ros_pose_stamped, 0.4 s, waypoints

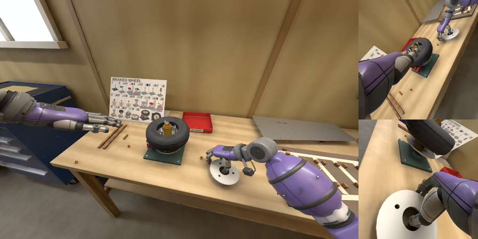R 510 -169 839, 5 5 -100, 68 73 7, 57, tips 15 11 124, 24 82 126, 6 83 125, -10 41 65. L 417 268 1070, 0 0 -100, -71 71 0, 29, tips 55 -104 74, 27 -143 97, 5 -154 102, -18 -145 98. Base. Head 0 34. Camera 178 0 1320, 83 0 -56, 0 -100 0
right_pose: {position: {x: 0.5104, y: -0.1687, z: 0.8386}, orientation: {x: 0.369, y: 0.929, z: 0.033, w: 0.013}}
right_gripper: {position: 0.0565}
right_thumb: {thumb_x: 0.0149, thumb_y: 0.0108, thumb_z: 0.1245}
right_index: {index_x: 0.0240, index_y: 0.0817, index_z: 0.1257}
right_middle: {middle_x: 0.0065, middle_y: 0.0829, middle_z: 0.1250}
right_ring: {ring_x: -0.0098, ring_y: 0.0405, ring_z: 0.0646}
left_pose: {position: {x: 0.4174, y: 0.2682, z: 1.0702}, orientation: {x: 0.384, y: -0.923, z: 0.000, w: 0.001}}
left_gripper: {position: 0.0294}
left_thumb: {thumb_x: 0.0554, thumb_y: -0.1041, thumb_z: 0.0743}
left_index: {index_x: 0.0266, index_y: -0.1434, index_z: 0.0967}
left_middle: {middle_x: 0.0045, middle_y: -0.1535, middle_z: 0.1017}
left_ring: {ring_x: -0.0176, ring_y: -0.1446, ring_z: 0.0976}
base: {forward: 0.0000, left: 0.0000, turn_left: 0.000}
head: {pan: 0.001, tilt: 0.600}

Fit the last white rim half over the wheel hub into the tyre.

right_pose: {position: {x: 0.5103, y: -0.1687, z: 0.8475}, orientation: {x: 0.369, y: 0.929, z: 0.033, w: 0.013}}
right_gripper: {position: 0.0545}
right_thumb: {thumb_x: 0.0146, thumb_y: 0.0120, thumb_z: 0.1249}
right_index: {index_x: 0.0240, index_y: 0.0807, index_z: 0.1260}
right_middle: {middle_x: 0.0064, middle_y: 0.0816, middle_z: 0.1253}
right_ring: {ring_x: -0.0099, ring_y: 0.0404, ring_z: 0.0658}
left_pose: {position: {x: 0.4171, y: 0.2680, z: 1.0700}, orientation: {x: 0.383, y: -0.924, z: -0.001, w: 0.003}}
left_gripper: {position: 0.0300}
left_thumb: {thumb_x: 0.0556, thumb_y: -0.1036, thumb_z: 0.0744}
left_index: {index_x: 0.0266, index_y: -0.1436, index_z: 0.0966}
left_middle: {middle_x: 0.0045, middle_y: -0.1539, middle_z: 0.1020}
left_ring: {ring_x: -0.0176, ring_y: -0.1443, ring_z: 0.0978}
base: {forward: 0.0001, left: 0.0000, turn_left: -0.001}
